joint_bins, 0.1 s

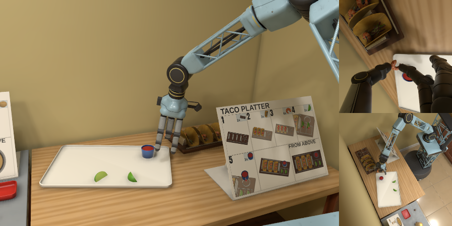R joints 11 48 40 94 -51 38 -107, 827 205 957, 28 5 -96, -90 35 -25, 18, tips 0 -23 176, 30 96 175, 0 18 177, -30 97 176. Torso joints 528. Camera -207 509 1461, 89 -26 -37, -27 -96 4

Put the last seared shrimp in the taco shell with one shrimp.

135 133 135 121 130 140 100 5 128 128 128 128 128 128 128 128 128 128 128 128 128
